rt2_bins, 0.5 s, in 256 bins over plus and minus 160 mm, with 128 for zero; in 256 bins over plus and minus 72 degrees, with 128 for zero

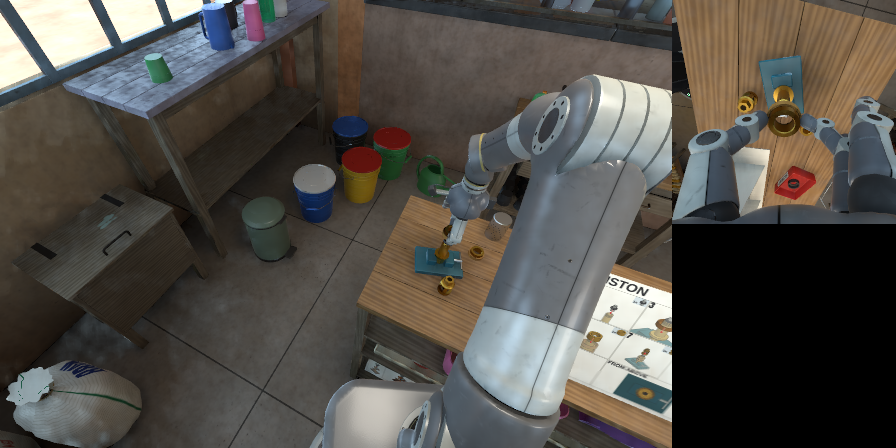R 607 -136 1015, 0 0 -100, 96 -26 0, 42, tips 0 -34 175, 30 101 174, 0 32 177, -30 96 176. Base. Head 4 50. Camera 17 161 1723, 64 5 -77, 7 -100 0

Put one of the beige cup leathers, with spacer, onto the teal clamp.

0 128 129 113 128 128 128 209 128 128 128 128 128 128 128 128 128 128 128 128 128 128 128 128 128
